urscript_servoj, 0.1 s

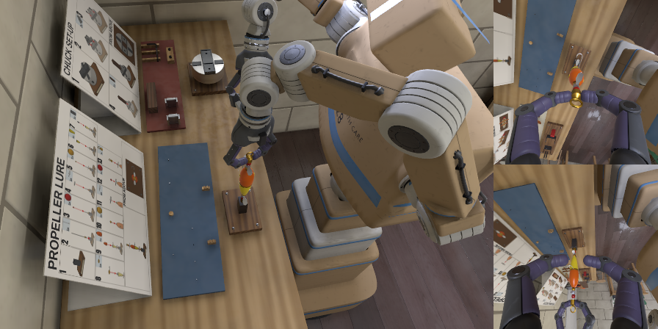R joints 116 47 -81 133 -66 22 23, 317 -131 216, 11 49 -87, -97 24 1, 20, tips 0 -18 130, 0 19 131. L joints 154 -7 -131 90 -37 61 -145, 363 55 258, 0 1 -100, -94 -35 0, 10, tips 0 14 129, 0 -12 130. Torso joints 445. Base. Camera 507 486 944, -17 -52 -84, -98 20 8
servoj([2.0317, 0.8155, -1.4145, 2.3136, -1.1605, 0.3861, 0.4045]) # right
rq_move(214) # right
set_thumb([0.000, -0.018, 0.130]) # right
set_index([0.000, 0.019, 0.131]) # right
servoj([2.6840, -0.1266, -2.2879, 1.5648, -0.6387, 1.0655, -2.5344]) # left
rq_move(235) # left
set_thumb([0.000, 0.014, 0.129]) # left
set_index([0.000, -0.012, 0.130]) # left
set_torso([0.445])
set_base([0.000, 0.000, 0.0000])

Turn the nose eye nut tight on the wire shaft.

servoj([2.7095, -0.1409, -2.3337, 1.5778, -0.5440, 1.0761, -2.7568]) # left
rq_move(255) # left
set_thumb([0.000, 0.013, 0.129]) # left
set_index([0.000, -0.010, 0.129]) # left
set_base([0.000, 0.000, -0.0003])
